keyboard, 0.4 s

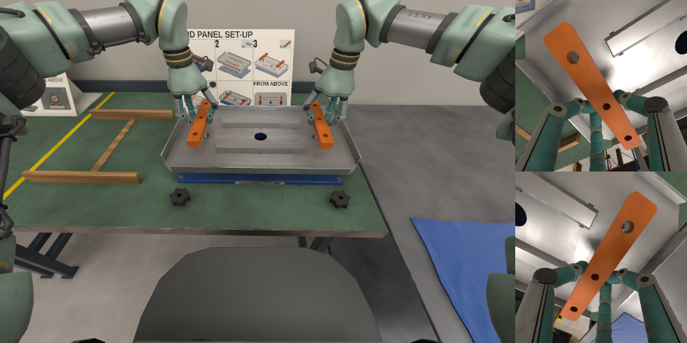R 186 324 481, -5 100 0, 100 5 -2, 22, tips 0 -30 147, 7 12 141, -7 12 141. L -169 322 487, 5 100 0, 100 -5 -2, 22, tips 0 28 147, 6 -13 141, -6 -13 141. Base. Head 0 48. Camera 1295, 0 75 66, 100 0 0

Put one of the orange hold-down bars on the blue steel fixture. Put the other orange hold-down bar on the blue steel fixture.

R> d1 f5 s1 j1 x15 L> f8 w1 k1 e1 x15
